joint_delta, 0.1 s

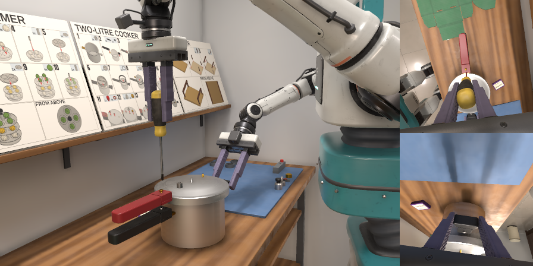R joints 79 80 -102 124 105 -34 -43, 392 -177 100, 24 66 -71, -94 34 0, 53. L joints 128 15 -113 77 -51 89 127, 482 68 326, 0 0 -100, 95 -30 0, 29. Torso joints 372. Base. Camera 194 789 412, 26 -95 -16, -97 -26 -3

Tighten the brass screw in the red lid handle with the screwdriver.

R500500500500500500500490 L500506499507498497500471 B500500500
